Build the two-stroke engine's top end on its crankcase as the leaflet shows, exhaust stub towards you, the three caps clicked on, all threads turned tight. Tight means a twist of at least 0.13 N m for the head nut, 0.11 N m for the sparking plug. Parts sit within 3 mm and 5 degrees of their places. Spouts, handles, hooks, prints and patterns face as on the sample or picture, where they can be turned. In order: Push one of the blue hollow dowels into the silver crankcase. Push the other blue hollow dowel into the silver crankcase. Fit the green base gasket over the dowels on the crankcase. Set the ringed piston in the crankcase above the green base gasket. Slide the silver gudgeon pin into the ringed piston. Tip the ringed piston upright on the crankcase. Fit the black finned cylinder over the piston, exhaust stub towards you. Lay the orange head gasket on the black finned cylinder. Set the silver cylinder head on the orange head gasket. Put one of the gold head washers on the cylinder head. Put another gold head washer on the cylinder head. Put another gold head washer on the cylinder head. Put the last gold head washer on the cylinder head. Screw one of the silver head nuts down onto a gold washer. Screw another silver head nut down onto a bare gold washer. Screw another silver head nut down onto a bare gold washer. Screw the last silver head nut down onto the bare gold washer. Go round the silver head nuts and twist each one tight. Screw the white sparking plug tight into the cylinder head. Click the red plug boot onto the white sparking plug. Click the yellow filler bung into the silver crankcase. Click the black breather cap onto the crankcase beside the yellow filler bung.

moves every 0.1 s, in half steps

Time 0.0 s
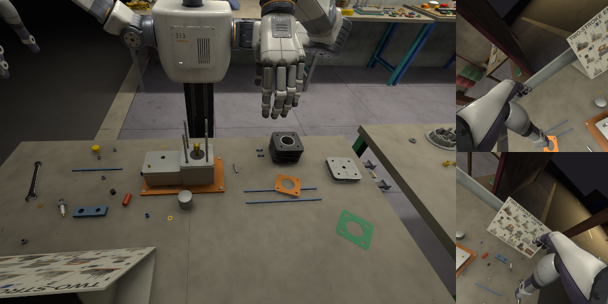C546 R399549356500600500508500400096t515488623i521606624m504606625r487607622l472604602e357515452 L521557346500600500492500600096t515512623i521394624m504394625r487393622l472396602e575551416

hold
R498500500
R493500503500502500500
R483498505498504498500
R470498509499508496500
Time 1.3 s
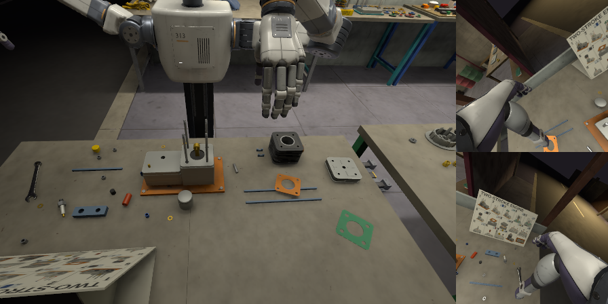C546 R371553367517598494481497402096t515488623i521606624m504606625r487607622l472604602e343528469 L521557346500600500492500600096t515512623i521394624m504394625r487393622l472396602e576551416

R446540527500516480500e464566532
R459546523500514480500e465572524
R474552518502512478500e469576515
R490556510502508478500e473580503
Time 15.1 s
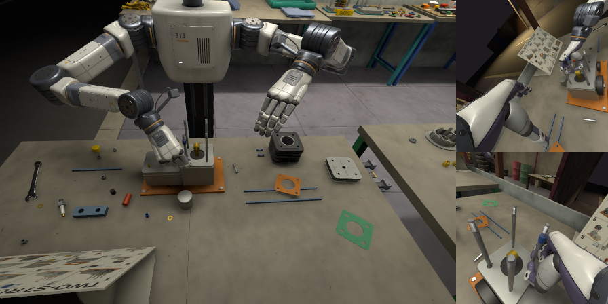C546 R475627360541590513542495409003t518533605i519557607m507544564r490543557l478541552e368593406 L534588364489599487564517575096t515512623i521394624m504394625r487393622l472396602e604577445

Rt500496501i499509500m500500506r500497504l500500503
Ri499505501m500500506r500498506l501498505
Rt499500501m500500505r500500504l501499503
Rr500501503
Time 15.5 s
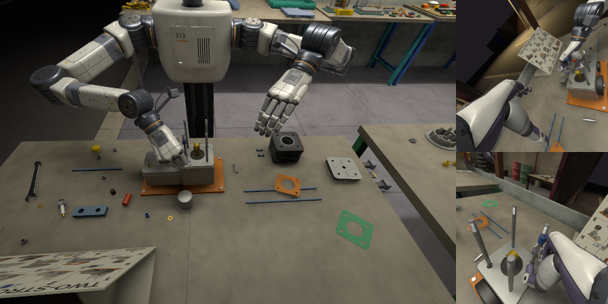C546 R476627360541590513542494409011t518529606i518566608m507544572r490541563l478540557e368593406 L534588364489599487564517575096t515512623i521394624m504394625r487393622l472396602e604577445

R500496500r500500502l500500502
R500476500502500502500m500500501r500500502
R500454498504500503500
R500442498506500503500r500499501
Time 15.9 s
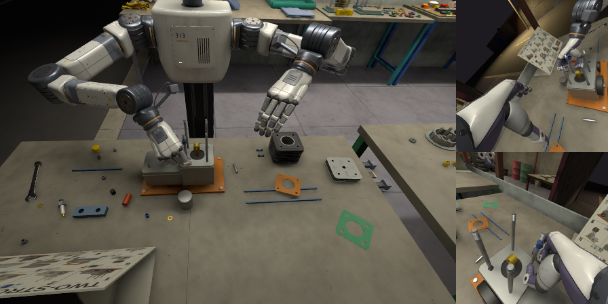C546 R475622360540590514542496409011t517529607i518566608m507543574r490541565l478540559e368591405 L534588364489599487564517575096t515512623i521394624m504394625r487393622l472396602e604577445

R500442498506500503500r500499501l501499501
R500440498504500503500
R500446500504500503500e504464491
R500466500
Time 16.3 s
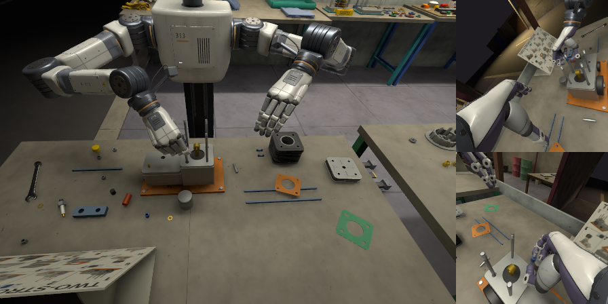C546 R475610360539591517542499409011t517529607i518566608m507543574r490540566l479539559e370584403 L534588364489599487564517575096t515512623i521394624m504394625r487393622l472396602e604577445

hold
hold
hold
hold
Rt500505500i500495500
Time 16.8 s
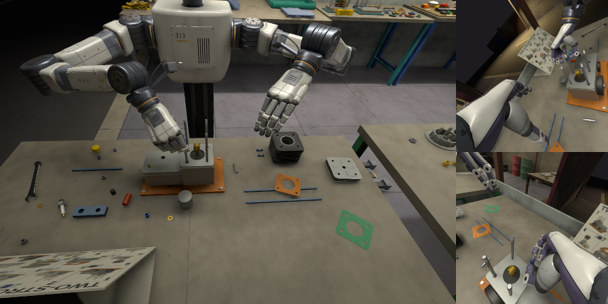C546 R475608360538591518542500409011t517529607i518566608m507543574r490540566l479539560e370582402 L534588364489599487564517575096t515512623i521394624m504394625r487393622l472396602e604577445

hold
Ri500495500
Rt501501500i501495500
Rt501496500i501495500
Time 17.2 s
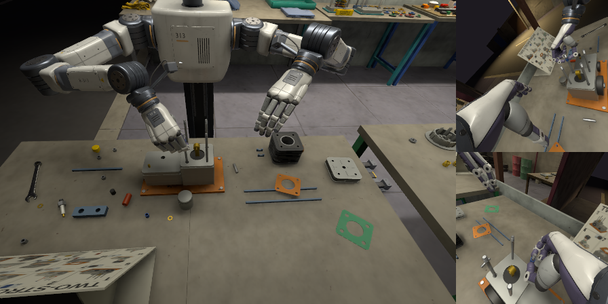C546 R475608360538591518542500409003t518533607i518559608m507543574r490540566l479539560e370583402 L534588364489599487564517575096t515512623i521394624m504394625r487393622l472396602e604577445

Ri500495500
Ri501495500
Rt500501499i500499499
Rt500505498i501498498m500500499r500500499l500500499
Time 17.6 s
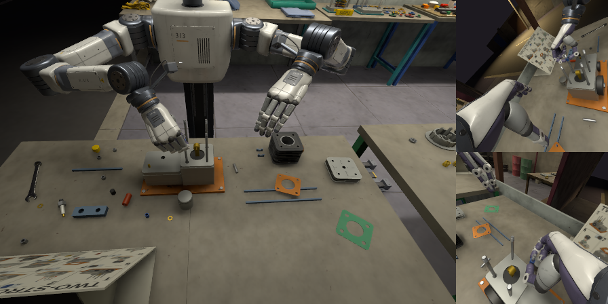C546 R475609360538591518542500409004t518530606i519555608m507543574r490540566l479539559e370583402 L534588364489599487564517575096t515512623i521394624m504394625r487393622l472396602e604577445

Rt500508497i501496496m500500497r500500497l500500497
Ri501495497l501500497
Rm500500497r500500497
Rt500505498i501492497m500500497r500500497l501501497
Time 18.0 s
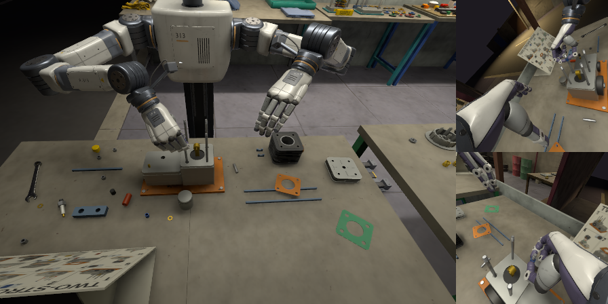C546 R475608360538591518542500409001t518534606i519556608m507544570r490540562l479539556e370583402 L534588364489599487564517575096t515512623i521394624m504394625r487393622l472396602e604577445

Ri501492496m500500497r500500497
Rm500500497r500500497l500500498
Rt500506497m500500497r500500497l500500498
Rm500500497
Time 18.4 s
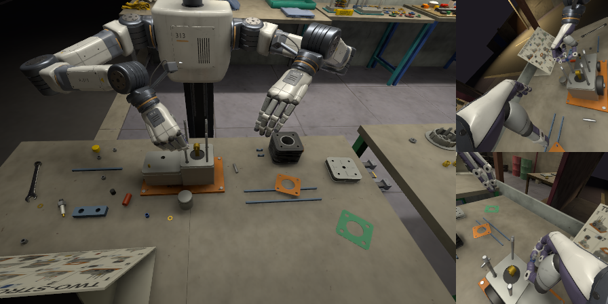C546 R475608360538591518542500409001t518534606i519556608m507544567r490540559l479539553e370582402 L534588364489599487564517575096t515512623i521394624m504394625r487393622l472396602e604577445

Rm500500497r500501498l500501498
R500500498502500498500i502491495
R500498498503500494500m500501498l500501499
Rr499501499l500501499
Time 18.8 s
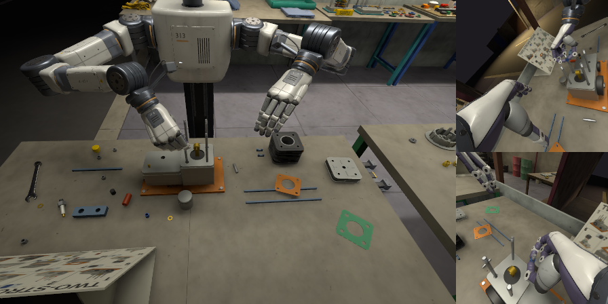C546 R476608360540590519542500409001t518534606i520555608m507544563r491541557l479541552e370583403 L534588364489599487564517575096t515512623i521394624m504394625r487393622l472396602e604577445

hold
hold
R500512500r500502499l500501500
R500526500
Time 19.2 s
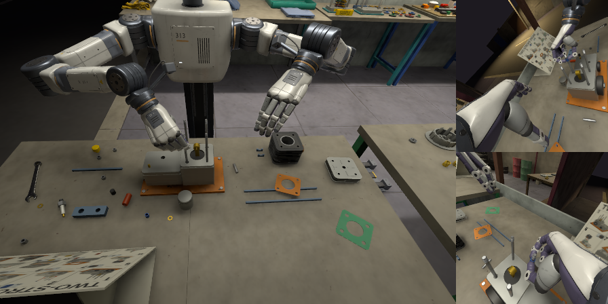C546 R476609360541589518542500409001t518534606i520555608m507545563r490542556l478542551e369583403 L534588364489599487564517575096t515512623i521394624m504394625r487393622l472396602e604577445

R500544500
R498556500
R498562500
R498560498
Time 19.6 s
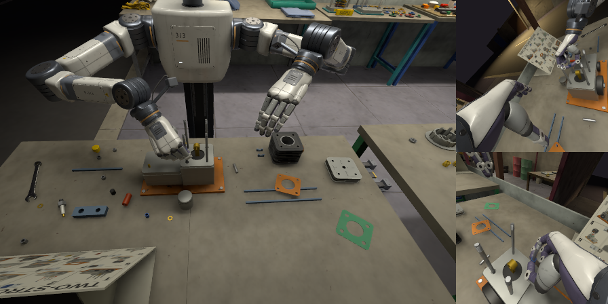C546 R476618360541589519542500409000t518535606i520554607m507545563r490543556l478542551e369588404 L534588364489599487564517575096t515512623i521394624m504394625r487393622l472396602e604577445

R498552498
R498540500
R498524500
hold
